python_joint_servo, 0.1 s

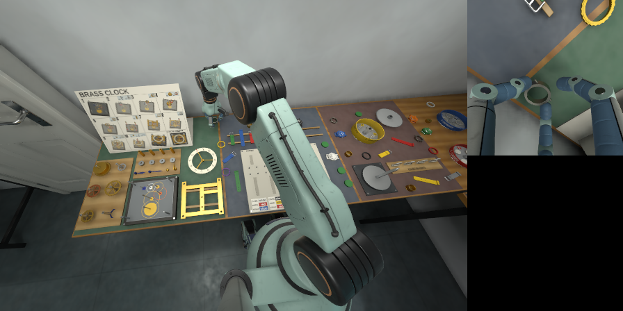R joints -22 56 60 -3 57 -82, 588 251 851, 0 1 -100, -28 96 0, 40, tips 0 -29 146, 23 13 145, -24 15 146. Torso joints 280. Base. Head -6 63. Camera 35 203 1510, 45 -5 -89, -11 -99 0
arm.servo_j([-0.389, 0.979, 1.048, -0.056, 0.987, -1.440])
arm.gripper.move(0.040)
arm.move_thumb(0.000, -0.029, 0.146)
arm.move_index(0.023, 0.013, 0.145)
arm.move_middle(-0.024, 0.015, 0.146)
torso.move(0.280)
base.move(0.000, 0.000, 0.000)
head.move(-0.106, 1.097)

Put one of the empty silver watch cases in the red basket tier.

arm.servo_j([-0.388, 0.979, 1.050, -0.055, 0.985, -1.441])
arm.gripper.move(0.025)
arm.move_thumb(0.000, -0.027, 0.146)
arm.move_middle(-0.021, 0.012, 0.145)
base.move(0.000, -0.002, 0.000)
